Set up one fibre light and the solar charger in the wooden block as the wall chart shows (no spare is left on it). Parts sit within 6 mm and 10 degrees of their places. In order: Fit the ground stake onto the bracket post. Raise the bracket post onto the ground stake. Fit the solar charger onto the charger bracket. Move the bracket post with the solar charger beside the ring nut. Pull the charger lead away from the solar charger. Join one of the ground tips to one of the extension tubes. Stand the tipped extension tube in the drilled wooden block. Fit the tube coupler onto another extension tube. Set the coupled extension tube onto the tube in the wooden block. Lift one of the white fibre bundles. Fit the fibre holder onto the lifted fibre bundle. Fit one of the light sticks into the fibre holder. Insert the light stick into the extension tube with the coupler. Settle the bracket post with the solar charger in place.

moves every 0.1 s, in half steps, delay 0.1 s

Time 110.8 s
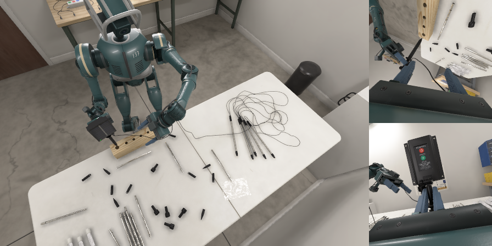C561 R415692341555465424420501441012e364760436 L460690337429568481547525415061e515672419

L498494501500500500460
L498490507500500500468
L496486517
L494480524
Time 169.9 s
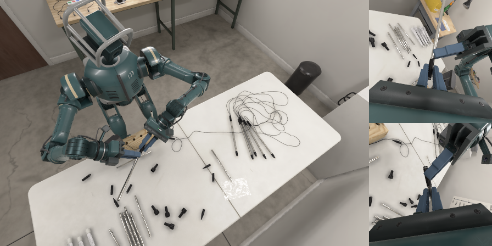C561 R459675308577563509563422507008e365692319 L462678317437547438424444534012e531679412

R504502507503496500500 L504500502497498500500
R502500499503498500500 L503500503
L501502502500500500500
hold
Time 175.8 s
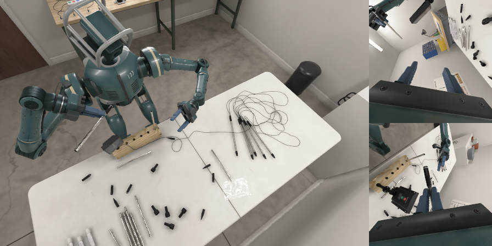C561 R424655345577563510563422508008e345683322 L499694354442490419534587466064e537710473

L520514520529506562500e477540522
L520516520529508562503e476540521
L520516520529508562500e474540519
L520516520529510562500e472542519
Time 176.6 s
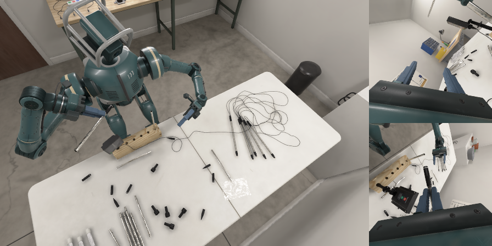C561 R424655345577563510563422508008e345683322 L506700363447475419450586506067e525727481

L520516520527518562500e464540507
L520516520525518560500e464540507
L520516520525520560500e464538504
L520514520525520560500e462536501
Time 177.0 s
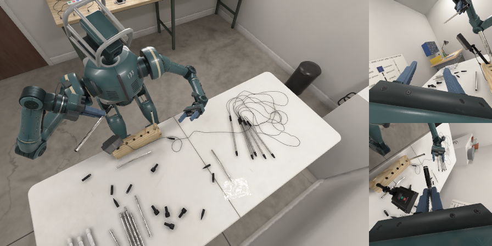C561 R424655345577563510563422508008e345683322 L511704368451466420417548530067e517735483

L518512518523520557500e462536499
L517512517519520550500e464534494
L515510514515518542500e471528494
L509508511512514532500e479518497
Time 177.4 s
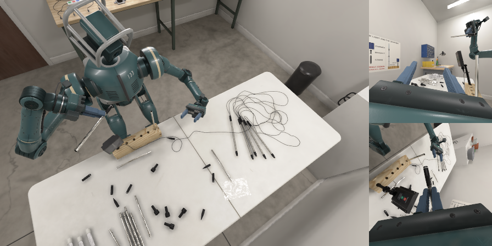C561 R424655345577563510563422508008e345683322 L515707371454460421412512545067e510742482

L505504506507508518500e487510498
Le494502500
hold
hold
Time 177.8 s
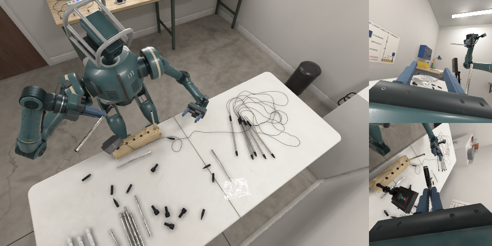C561 R424655345577563510563422508008e345683322 L516707372455458422413500550067e508743482

hold
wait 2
B498499500
B494494500
B488486500
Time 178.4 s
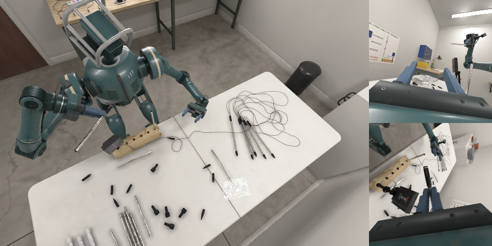C561 R424655345577563510563422508008e344683322 L515708372455458421413500550067e507743482

L497500500 B482478500
B478472500
B474469499
B473467499
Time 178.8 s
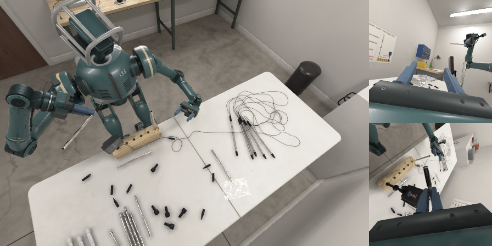C561 R409655347577563510563422508008e330683325 L500708374455458422413500550067e493743484

B472467500
B474469500
B477472500
B481477500
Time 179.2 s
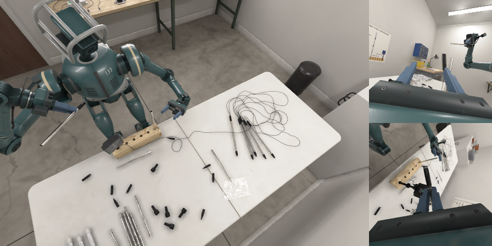C561 R392655350577563510562422508008e312683328 L483707377455458422413501550067e475743487

B486483500
B492491500
hold
hold
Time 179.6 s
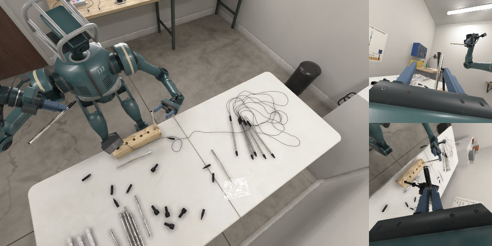C561 R385655351577563510562422508008e306683329 L477707379455458422413500550067e469743488

hold
hold
hold
hold
R521506509487494498500 L483506504e481512503
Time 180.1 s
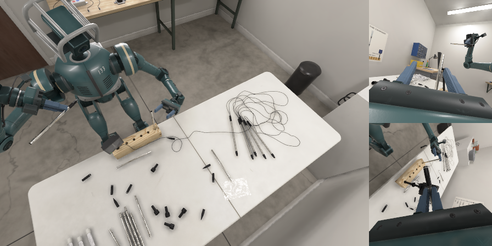C561 R386655351577563510563422508008e306683329 L477708378455458422413500550067e470743488

R545510519474488494500 L465514509e460524505
R567516529462482490500 L458518512e448528507
R580518534454480489500 L459516511e450524506
R592522540446476489500 L474510507e469516503
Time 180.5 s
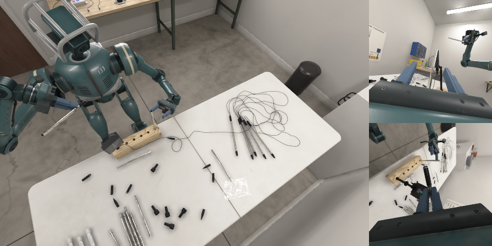C561 R399658357580560503556425535008e316682326 L469711381455458421413500550067e460748489

R599522541440476488500 L491502502500500500500
R603524543438476490500 L500500500
R604524545435476492500
R603524543436476497500
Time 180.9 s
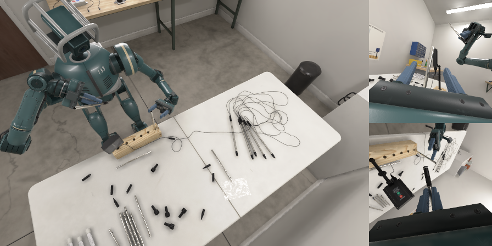C561 R421664366584554491542446573008e335679326 L468711381455458421413500550067e459749489

R603524543436478497500
R595520540441482498500
R587520536445484500500
R570516529455488499500
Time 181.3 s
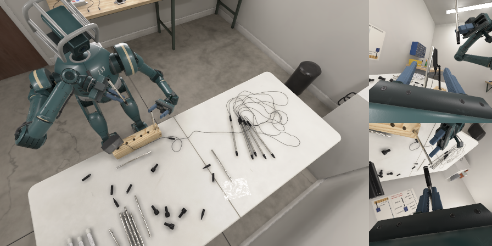C561 R443669375586547480528488595008e353671331 L468711381455458421413500550067e459749489

R552512521466492500500
R530506511480494501500
hold
R502500499500500500500
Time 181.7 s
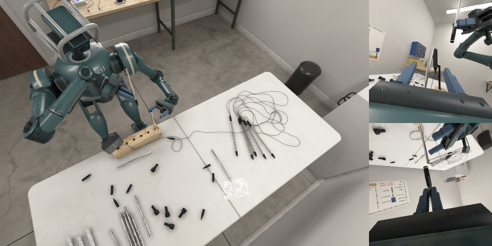C561 R449670377587544477525501597008e359669333 L468711381455458421413500550067e459749489

R499500498
hold
hold
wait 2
R512502495504500499500 L497496490e493510485
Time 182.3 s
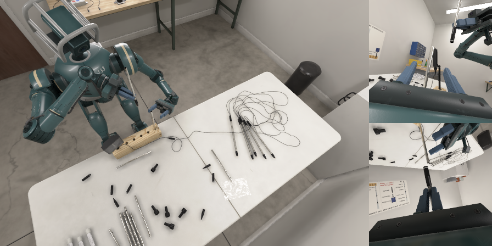C561 R449670377587544477525500597008e358669333 L468711381455458421413500550067e459749489

R526506491509500498500 L492490478498500501500e487518469
R537510484510500497500 L484484469e493516467
R544512481513500497500 L481482466498500501467e504508470
R547512481513500497500 L482482470
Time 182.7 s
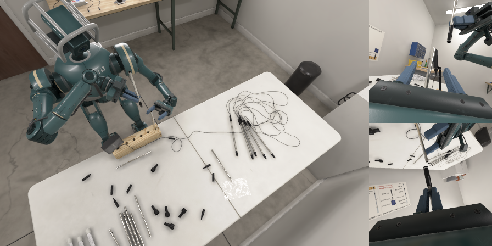C561 R457672373587545481526491596008e360673333 L465708374455456422413500550062e458752483

R545512482513500497500e517528504 L486486475
R534516487511500498500e513530502 L491492487
R520518493509500498500
R509512498506500498500
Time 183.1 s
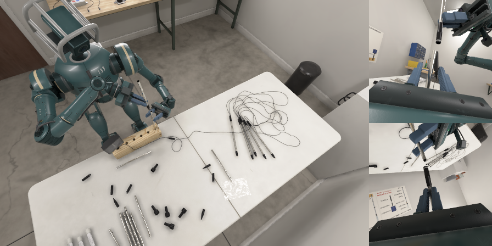C561 R463675371588544484525484595008e363678334 L463706371455456422413500550034e459752480

hold
hold
L500500500500500500466
hold
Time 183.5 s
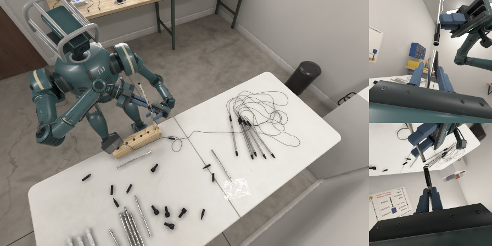C561 R464676371588544485525483595008e363679334 L463706372455456422413500550029e459752480

hold
hold
hold
hold
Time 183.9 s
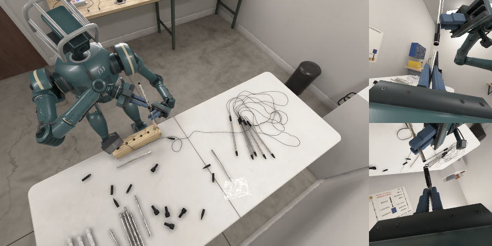C561 R464676371588544485525483595008e363679334 L463706371455456422413500550009e459752480

hold
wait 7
R501514502498500501500
R503524500
R503522500498500501500
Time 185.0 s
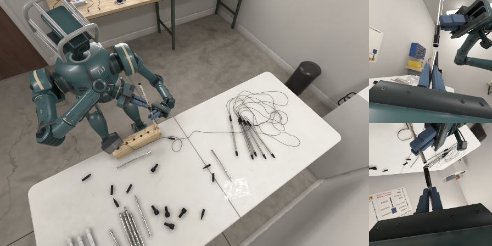C561 R464679371588545484525484595008e363680334 L463706372455456422413500550009e459752480

R501514502
R501506504
R500504506
R501504507
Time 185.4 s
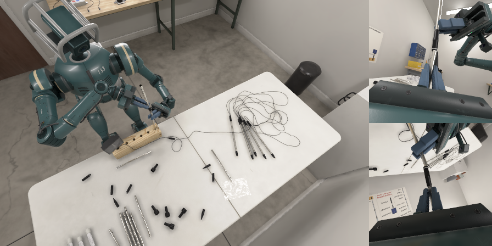C561 R464680371588545484526484595008e363681334 L463706372455456422413500550009e459752480

R501504507501500502500
R501504507501504502500
R501502507501508502500
R501502507501510502500
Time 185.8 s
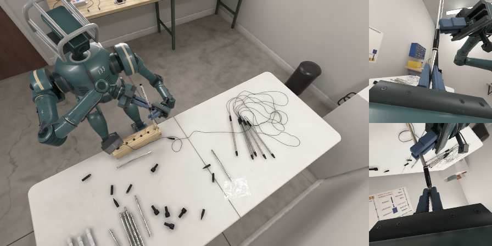C561 R464680372587545481529485595008e365680335 L463706372455456422413500550009e459752480

R501504510501510502500
R502504511497498503500 L500500497
R503502513490486503500
R502502511485480505500
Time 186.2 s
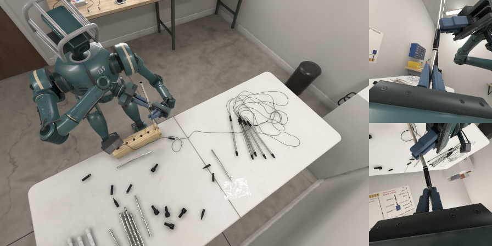C561 R464680374587545478530490595008e366678336 L463706372455456422413500550009e459753480

R502504511485478505500
R501504510489478502500
R500504506491482502500
R501504502494498505500
